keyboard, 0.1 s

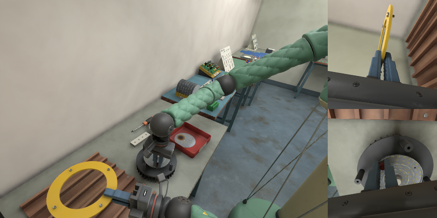R 28 583 487, 0 100 0, -94 0 33, 11. L -112 483 282, -97 1 22, 1 100 0, 7. Base. Camera 658, 5 53 84, 100 -9 0

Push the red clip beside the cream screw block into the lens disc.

R> x10 L> x7
